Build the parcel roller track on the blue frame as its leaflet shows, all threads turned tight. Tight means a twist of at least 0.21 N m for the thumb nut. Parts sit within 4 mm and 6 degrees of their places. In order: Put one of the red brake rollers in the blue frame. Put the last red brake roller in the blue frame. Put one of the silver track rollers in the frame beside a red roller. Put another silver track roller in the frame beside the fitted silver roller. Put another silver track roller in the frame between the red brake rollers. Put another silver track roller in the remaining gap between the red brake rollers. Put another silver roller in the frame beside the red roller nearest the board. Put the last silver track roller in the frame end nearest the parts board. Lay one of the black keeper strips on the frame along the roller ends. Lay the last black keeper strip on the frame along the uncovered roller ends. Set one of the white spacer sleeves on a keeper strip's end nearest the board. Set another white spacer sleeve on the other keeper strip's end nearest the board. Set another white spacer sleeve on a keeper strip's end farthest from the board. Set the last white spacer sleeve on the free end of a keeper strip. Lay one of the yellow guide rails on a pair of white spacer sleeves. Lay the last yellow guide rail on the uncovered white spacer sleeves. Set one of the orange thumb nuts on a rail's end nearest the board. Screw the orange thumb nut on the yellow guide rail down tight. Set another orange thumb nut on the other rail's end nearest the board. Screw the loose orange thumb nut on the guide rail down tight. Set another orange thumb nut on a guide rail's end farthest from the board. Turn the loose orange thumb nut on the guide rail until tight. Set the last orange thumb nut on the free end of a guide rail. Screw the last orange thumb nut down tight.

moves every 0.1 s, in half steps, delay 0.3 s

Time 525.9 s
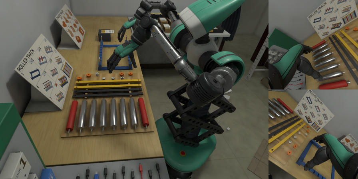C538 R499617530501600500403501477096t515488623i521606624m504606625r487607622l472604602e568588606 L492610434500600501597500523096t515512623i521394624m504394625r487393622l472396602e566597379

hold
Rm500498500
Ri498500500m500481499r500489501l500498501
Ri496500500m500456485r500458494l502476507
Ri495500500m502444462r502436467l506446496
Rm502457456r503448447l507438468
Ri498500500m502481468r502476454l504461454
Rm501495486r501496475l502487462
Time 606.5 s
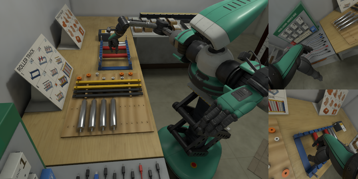C538 R473643537508599486431515571022t515522624i515573626m506543574r490540566l479539559e553612577 L568603347500600500596500527096t515512623i521394624m504394625r487393622l472396602e656608341

R510500388501474501500e442496459
R508500387502474504500
R507498388500476506500
R508502389502476504500
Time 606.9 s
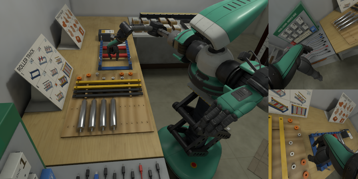C538 R475643513508599490419512557022t515522624i515573626m506543574r490540566l479539559e542613570 L568603347500600500596500527096t515512623i521394624m504394625r487393622l472396602e656608341

R507500388502474504500
R508500387500474503500e450494434
R508500387500476503500
R510498388502476504500
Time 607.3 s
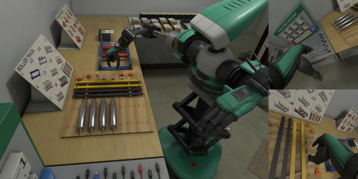C538 R476643488506600493409508541022t515522624i515573626m506543574r490540566l479539559e529613559 L568603347500600500596500527096t515512623i521394624m504394625r487393622l472396602e656608341

R510500388502474504500
R508500389502474504500
R508502389502474504500e474494417
R508506389502474504500e479492417
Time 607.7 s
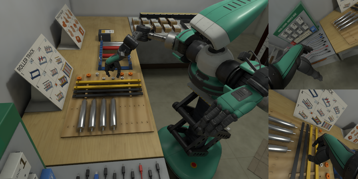C538 R478643464505600496403506523022t515522624i515573626m506543574r490540566l479539559e519612542 L568603347500600500596500527096t515512623i521394624m504394625r487393622l472396602e656608341

R508514395502476504500e485498420
R507528405500480506500e491508428
R506538423499484504500
R504548449499488501500
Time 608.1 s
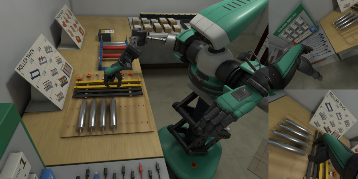C538 R480644440503600499400503504022t515522624i515573626m506543574r490540566l479539559e513611524 L568603347500600500596500527096t515512623i521394624m504394625r487393622l472396602e656608341

R503548473499492501500
R501538490
R500524497
R500510500
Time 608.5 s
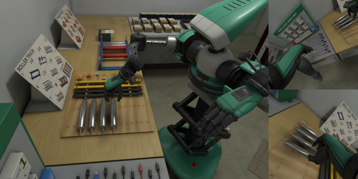C538 R481652423501600500400501491022t515522624i515573626m506544574r490540566l479539559e511614511 L568603347500600500596500527096t515512623i521394624m504394625r487393622l472396602e656608341

hold
hold
hold
hold
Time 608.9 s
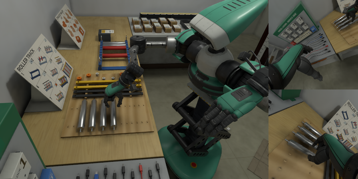C538 R481658421500600500401500490022t515522624i515573626m506544574r490540566l479539559e511617510 L568603347500600500596500527096t515512623i521394624m504394625r487393622l472396602e656608341

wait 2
R500514500
R500530500500502500500
R500542500
R500542500e501512499
R501536501
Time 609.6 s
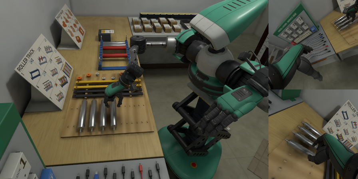C538 R481659421500600500401500490022t515522624i515573626m506543574r490540566l479539559e511617510 L568603347500600500596500527096t515512623i521394624m504394625r487393622l472396602e656608341

R501524501500500500500
R501514501
R500504500
hold
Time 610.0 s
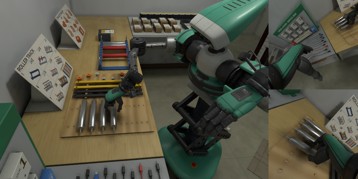C538 R481667421500600500400500490022t515522624i515573626m506544574r490540566l479539559e511620510 L568603347500600500596500527096t515512623i521394624m504394625r487393622l472396602e656608341

hold
Rt500503500i500496500
Rt499505500i500493500
hold
Rt500504500i500498499
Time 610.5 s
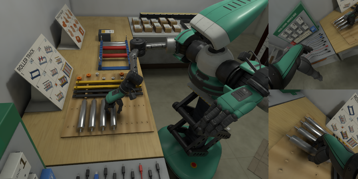C538 R481669421500600500400500491022t515522624i515573626m506544574r490540566l479539559e512621510 L568603347500600500596500527096t515512623i521394624m504394625r487393622l472396602e656608341

Rt500501500i500495499
Rt501509498i502487497m500500499r500500499l500500499
Rt502517495i503479494m500500497r500500497l500500498
Rt502523493i504475492l501500497
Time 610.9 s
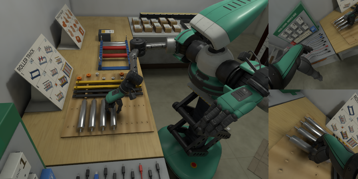C538 R481669421500600500400500491016t515525625i515569626m506544574r490540566l479539559e512621510 L568603347500600500596500527096t515512623i521394624m504394625r487393622l472396602e656608341

R503496500m500500497r500500497
R501482499i504475492m500500497r500500497l501501497
R500462500t502522493m500500497r500500497
R499442501i504476492m500500497r500500497l500500498
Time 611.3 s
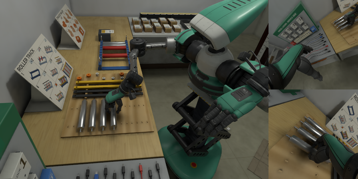C538 R481669421500600500400500491014t515527624i515567626m507544572r490540564l479539557e512621510 L568603347500600500596500527096t515512623i521394624m504394625r487393622l472396602e656608341

R499426504m500500497r500500497l500500498
R496414513501504501500e499460504
R489410529501510501500m500500497r500501498l500501498e500456511
R482422554500518503500e502466532
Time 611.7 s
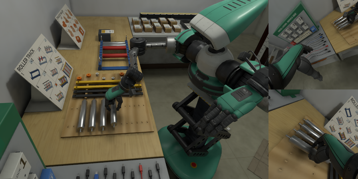C538 R481662421500600500400500491014t515526624i515566626m507544568r490540560l479540554e511618510 L568603347500600500596500527096t515512623i521394624m504394625r487393622l472396602e656608341

R473442579500524503500m500500497r499501498e504478548
R469470594502528504500e506490558
R466486600502530504500m500501498r499501499l500501499e507496559
R466496603502532504500e512502566
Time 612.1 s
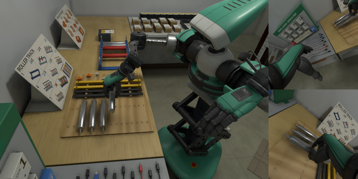C538 R478644428499600500400499498014t515526624i515566626m507544565r491541558l479540552e511610513 L568603347500600500596500527096t515512623i521394624m504394625r487393622l472396602e656608341

R466498603503532506500e515502563
R469498603503530506500r500502499e517502560
R470500604503528506500e520504560
R472498603504528504500e521504556
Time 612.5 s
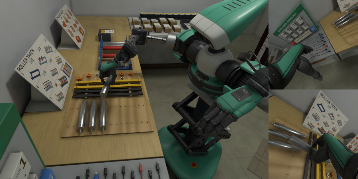C538 R471640449496600501402496520014t515526624i515566626m507545563r490541557l478541551e513610527 L568603347500600500596500527096t515512623i521394624m504394625r487393622l472396602e656608341

R472498603503528503500e523502552
R473498604503528503500e526502552
R476498604504526504500e528502552
R482498604504526504500
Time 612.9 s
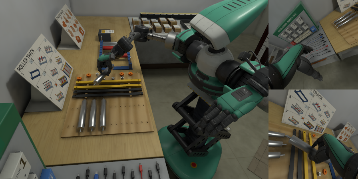C538 R464640472492600504409491541014t515526624i515566626m507545563r490543556l478541551e518610540 L568603347500600500596500527096t515512623i521394624m504394625r487393622l472396602e656608341

R486498605503526506500
R490498606504526504500
R495498608504528504500
R500496608503528503500
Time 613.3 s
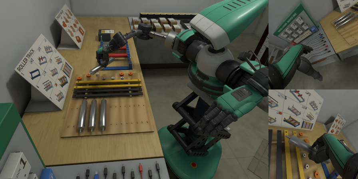C538 R459640494491599507419488558014t515526624i515566626m507545563r490543556l478541551e524611551 L568603347500600500596500527096t515512623i521394624m504394625r487393622l472396602e656608341

R506496607503526503500
R510498606506524503500
R513498606506524503500
R513498606506526503500
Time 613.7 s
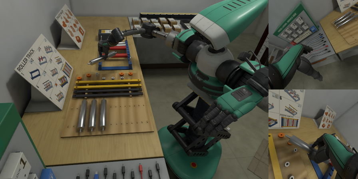C538 R458640518490599511433485573014t515526624i515566626m507545563r490543556l478541551e531612561 L568603347500600500596500527096t515512623i521394624m504394625r487393622l472396602e656608341

R513498606504528501500
R516498606504528501500
R516496606506528503500
R519496606506528503500
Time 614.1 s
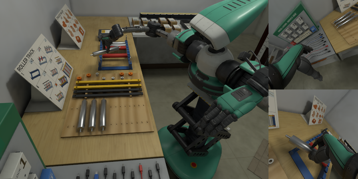C538 R460640541491598516448482583014t515526624i515566626m507545563r490543556l478541551e540613569 L568603347500600500596500527096t515512623i521394624m504394625r487393622l472396602e656608341

R519500606506528503500
R518510603504528501500
R518520597504526501500
R516538582504522501500
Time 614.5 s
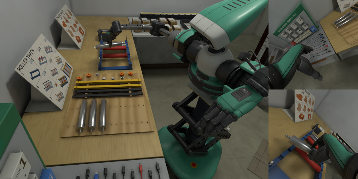C538 R463640564493598520467478592014t515526624i515566626m507545563r490543556l478541551e548613574 L568603347500600500596500527096t515512623i521394624m504394625r487393622l472396602e656608341

R513554562504518501500e513508510
R508558538504510501500e506508505
R505552518501506501500e503504503
R503540506e500500503
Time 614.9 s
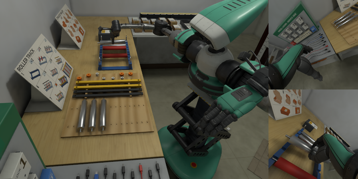C538 R467645585497597524485476596014t515526624i515566626m507545562r490543556l478541551e553613577 L568603347500600500596500527096t515512623i521394624m504394625r487393622l472396602e656608341

R501528501e499502501
R500512500e499502501
hold
R501498499
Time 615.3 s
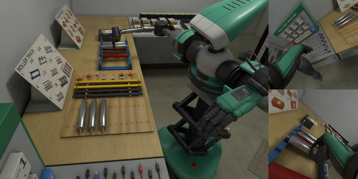C538 R468657590497597526491474596014t515526624i515566626m507545562r490543556l478541551e555614577 L568603347500600500596500527096t515512623i521394624m504394625r487393622l472396602e656608341

hold
hold
hold
hold
R503512500
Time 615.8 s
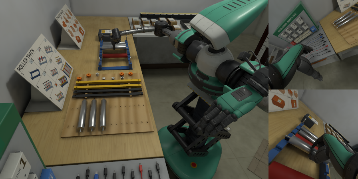C538 R468659590497597526491474596014t515526624i515566626m507545562r490543556l478541551e555614577 L568603347500600500596500527096t515512623i521394624m504394625r487393622l472396602e656608341

R504524501
R504528501
R503522500t503523492i504477492
R503510500
R500502500
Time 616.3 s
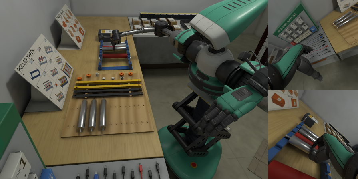C538 R469662591497597526491474596014t515526624i515566626m507545562r490543556l478541551e555614577 L568603347500600500596500527096t515512623i521394624m504394625r487393622l472396602e656608341

R500498500
hold
Rt502517495i502482494
Rt500506499i500494499
